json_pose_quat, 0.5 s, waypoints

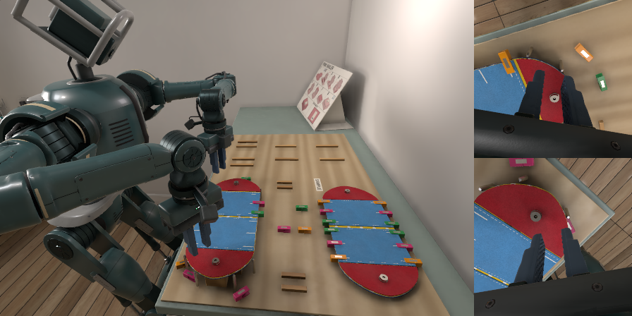R 392 -302 103, 0 0 -100, -63 -78 0, 22. L 368 18 102, 0 0 -100, 48 88 0, 22. Base. Camera 547 -679 494, -15 88 -45, 99 14 -7
{"right": {"position": [0.392, -0.302, 0.103], "rotation": [0.001, -0.943, 0.332, -0.002], "gripper": 0.022}, "left": {"position": [0.368, 0.018, 0.102], "rotation": [0.000, 0.248, 0.969, -0.002], "gripper": 0.022}, "base": [0.000, 0.000, 0.000]}

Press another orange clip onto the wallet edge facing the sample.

{"right": {"position": [0.361, -0.305, 0.103], "rotation": [-0.001, -1.000, 0.014, -0.001]}, "left": {"position": [0.382, 0.070, 0.102], "rotation": [-0.001, -0.213, 0.977, -0.002]}}
